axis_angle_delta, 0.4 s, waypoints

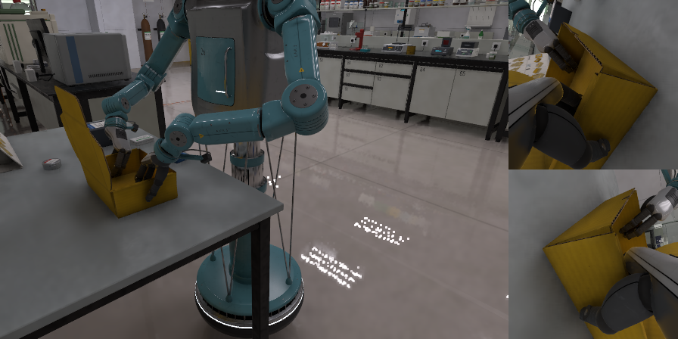R 432 -135 820, 48 0 -88, 0 100 0, 3, tips 12 38 123, 19 56 124, 4 57 124. L 430 108 836, 41 -1 -91, 1 100 -1, 15, tips 15 -34 123, 22 -65 125, 4 -64 124. Base. Camera 720 873 1247, -60 -69 -41, -75 66 -1

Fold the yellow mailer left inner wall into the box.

right position: -0.1 -0.1 -0.5; rotation: -0.46 0.87 0.16 0.6; gripper: 0.0; thumb: 0.4 2.6 -1.2; index: 0.0 -1.7 -0.8; middle: 0.1 -0.7 -0.3
left position: 0.1 0.3 -0.5; rotation: 0.84 0.55 0.01 0.6; gripper: 0.0; thumb: 0.2 -2.0 -0.8; index: -0.1 1.8 -0.7; middle: 0.0 0.6 -0.3
base: 0.0 0.0 0.0
